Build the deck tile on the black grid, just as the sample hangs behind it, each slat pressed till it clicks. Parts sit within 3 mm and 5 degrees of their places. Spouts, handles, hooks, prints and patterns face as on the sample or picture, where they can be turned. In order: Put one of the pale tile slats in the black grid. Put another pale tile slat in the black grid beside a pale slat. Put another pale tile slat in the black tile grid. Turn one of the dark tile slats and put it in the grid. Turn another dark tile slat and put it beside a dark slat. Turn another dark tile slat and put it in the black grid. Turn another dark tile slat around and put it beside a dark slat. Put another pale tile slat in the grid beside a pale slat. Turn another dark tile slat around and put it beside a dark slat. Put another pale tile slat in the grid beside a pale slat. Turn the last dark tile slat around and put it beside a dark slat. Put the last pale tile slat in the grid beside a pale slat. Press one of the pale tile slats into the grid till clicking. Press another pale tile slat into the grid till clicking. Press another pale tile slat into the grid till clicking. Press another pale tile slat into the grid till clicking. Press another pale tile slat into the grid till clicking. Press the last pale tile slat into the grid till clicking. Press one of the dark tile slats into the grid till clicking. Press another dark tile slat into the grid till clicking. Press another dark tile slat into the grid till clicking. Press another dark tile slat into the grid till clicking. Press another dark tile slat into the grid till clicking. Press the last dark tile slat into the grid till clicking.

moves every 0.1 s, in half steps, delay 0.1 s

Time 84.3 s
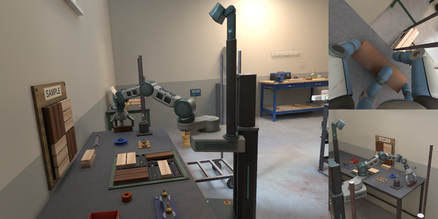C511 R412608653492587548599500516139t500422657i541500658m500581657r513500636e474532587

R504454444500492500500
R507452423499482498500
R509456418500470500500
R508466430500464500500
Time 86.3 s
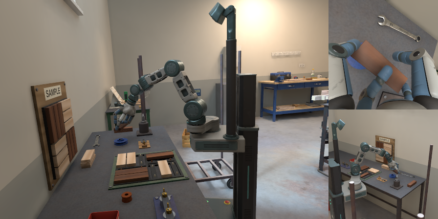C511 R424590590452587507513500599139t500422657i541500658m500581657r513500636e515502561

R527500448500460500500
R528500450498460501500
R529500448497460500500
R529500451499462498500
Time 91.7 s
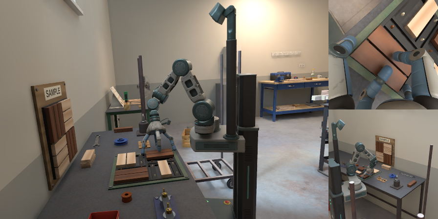C511 R486611527508587452401500484156t500413657i541500658m500587658r513500636e526502552

R444444493500516500500
R437450491500524500500
R438462492500534500500
R440470491500538500500
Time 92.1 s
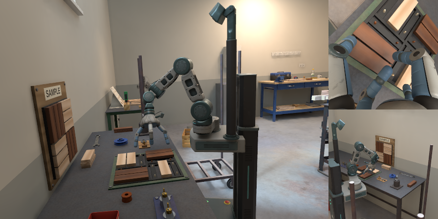C511 R476600525504588452400501494156t500413657i541500658m500587658r513500636e527500551

R438478490500538500500
R435484492500538503500
R435488492500538503500
R437490491500538500500
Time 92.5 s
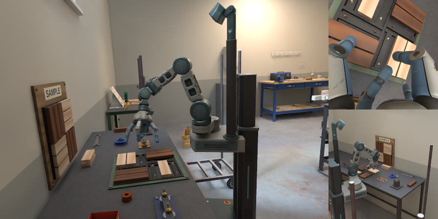C511 R462595524490588453403501522156t500413657i541500658m500587658r513500636e526500551

R434492491500538500500
R434494491501538502500
R436496489501538502500
R436498489501538502500
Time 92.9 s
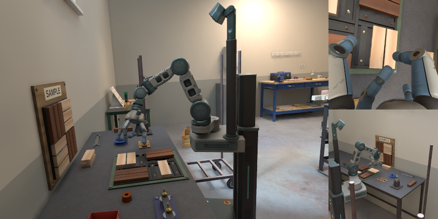C511 R448594522478588458413501548156t500413657i541500658m500587658r513500636e523501549

R434500491501538502500e482516482
R436500489501538502500e479518479
R436500489501538502500e475518480
R433502489500538500500
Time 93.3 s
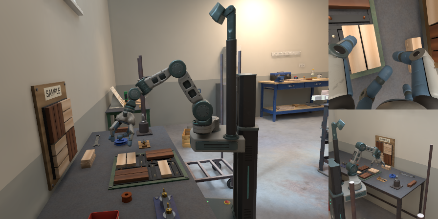C511 R434593520468589467429501571156t500413657i541500658m500587658r513500636e518504546

R434506491500538500500
R436506489501538502500
R436506489503538500500
R434508491503538500500
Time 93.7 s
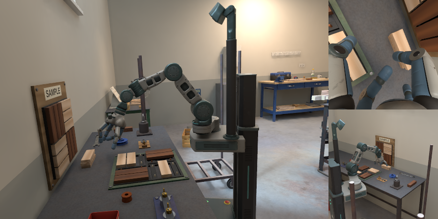C511 R419594518460589477452501588156t500413657i541500658m500587658r513500636e511508542

R433512489500538500500
R426516490500534500500
R421518488501526502500
R433518492501516502500
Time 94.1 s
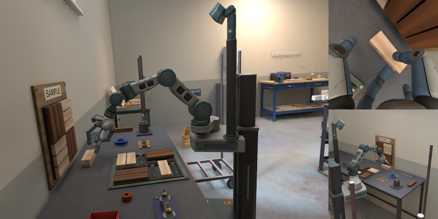C511 R405596516456589489477501597156t500413657i541500658m500587658r513500636e500516537

R452514494
R475508498
hold
hold
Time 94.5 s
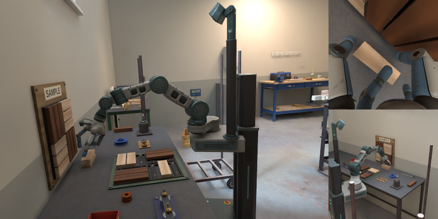C511 R394600515456589493484500599156t500413657i541500658m500587658r513500636e491523535

hold
R500518503
R500534503500498500500
R501540502
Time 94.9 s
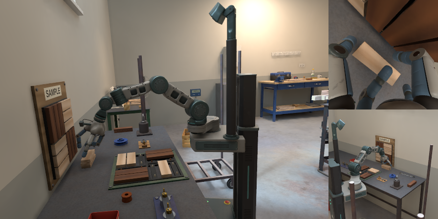C511 R394601515455589493484500599156t500413657i541500658m500587658r513500636e491523535

R501534502
R500520500
R500506500
hold
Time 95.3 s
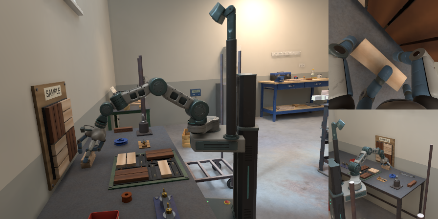C511 R394608515455589492483500599156t500413657i541500658m500587658r513500636e489525535

hold
Rt500509500m500496500
hold
Rm500496500
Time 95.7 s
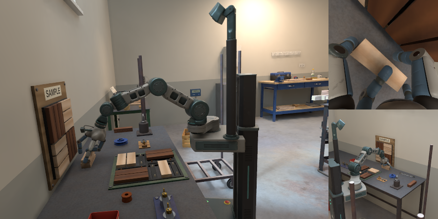C511 R394608515455589492483500599149t500418658i541500658m500585658r513500636e489525535

Rm500495500
hold
Rm500495499
hold
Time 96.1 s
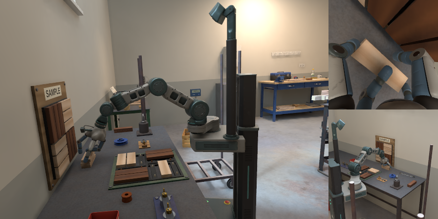C511 R394608515455589492483500599142t500421657i541500658m500582658r513500636e489525535

Rm500495499
Rt500502501m500493500
Rt500503502m500492501
Rt500505502m500492502
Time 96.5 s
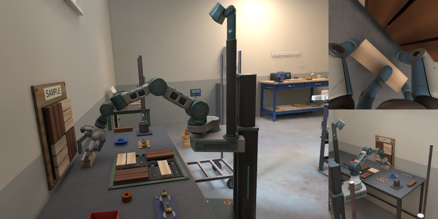C511 R394608515455589492483500599141t500419657i541500658m500579656r513500636e489525535

hold
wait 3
R509486498e501478504
R520470493
R546458487
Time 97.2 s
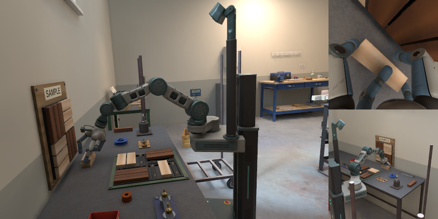C511 R394607515455589492483500599140t500420658i541500658m500579657r513500636e490524535

R573456477
R590458470
R599464471
R605474468
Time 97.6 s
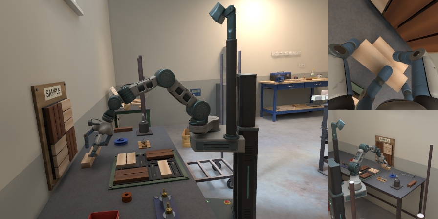C511 R408598511455589492483500599140t500420658i541500658m500579657r513500636e502513533

R606482467
R606488467
R608492466
R609494467
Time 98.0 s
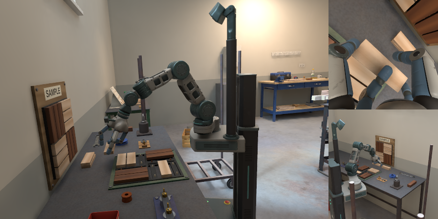C511 R430594504455589492483500599140t500420658i541500658m500579657r513500636e521505531

R608496466
R607500468
R606502467e581490493
R608506466e577492494
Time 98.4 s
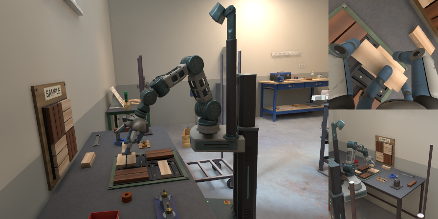C511 R453593496455589492483500599140t500420658i541500658m500579657r513500636e538500529

R608508466e567488501
R605512468e556488507
R605518468e549492505
R605524468e545496501
